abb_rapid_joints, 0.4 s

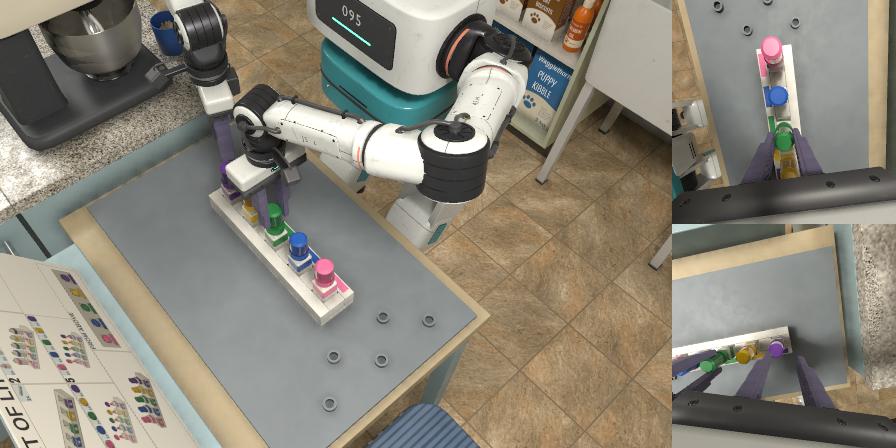R joints 111 26 -101 107 -72 84 98, 401 -69 188, 0 0 -100, -34 -94 0, 46. L joints 110 28 -108 108 104 -77 -14, 410 91 139, 0 0 -100, 100 1 0, 31. Torso joints 327. Base. Camera 745 640 1019, -38 -43 -82, -76 66 1
T_ROB_R: MoveAbsJ [111.4,25.6,-100.5,106.5,-72.0,83.8,98.1], vmax, fine, tool0;
T_ROB_R: g_MoveTo 46.2;
T_ROB_L: MoveAbsJ [109.5,28.2,-107.8,107.9,104.2,-77.0,-14.3], vmax, fine, tool0;
T_ROB_L: g_MoveTo 31.3;
Set_torso [326.6];
Set_base [0.0,0.0,0.0];

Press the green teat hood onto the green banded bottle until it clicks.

T_ROB_R: MoveAbsJ [111.3,25.9,-100.5,106.6,-72.0,83.7,98.0], vmax, fine, tool0;
T_ROB_L: MoveAbsJ [107.7,34.1,-106.8,110.6,103.2,-72.8,-17.1], vmax, fine, tool0;
T_ROB_L: g_MoveTo 21.5;
Set_base [0.1,0.0,0.0];
